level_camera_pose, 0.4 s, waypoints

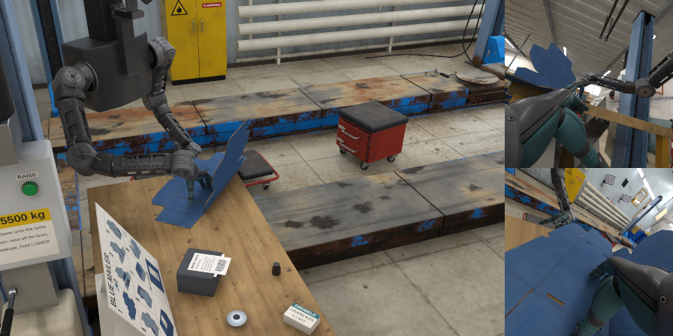R -202 1046 1577, 6 100 -2, 37 -1 93, 96, tips 16 -12 123, 21 107 124, 6 114 123, -12 107 122. L -344 1114 1863, -54 30 -79, -52 62 59, 96, tips 15 12 123, 21 -103 125, 4 -106 126, -12 -107 121. Base. Camera 1879, 0 51 86, 100 -1 0
R450761644506600498537499593096t500500500i500500500m500500500r500500500 L414779716446530421448562559096t500500500i500500500m500500500r500500500 B500500500

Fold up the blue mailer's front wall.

R449764643505600496538502593092t499500500i499497501m496478504 L414778716446530421448561559096i500497499m500499499
